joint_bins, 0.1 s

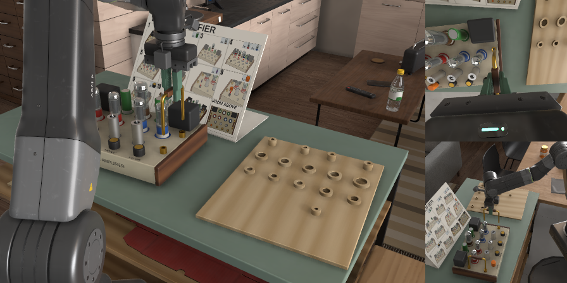R joints -80 35 74 0 72 21, 220 510 190, 0 0 -100, 85 -52 0, 13. Torso joints 431. Base. Camera 233 -451 610, 7 87 -49, 100 -8 1

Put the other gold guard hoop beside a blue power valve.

128 128 128 128 128 128 0 128 128 128 128
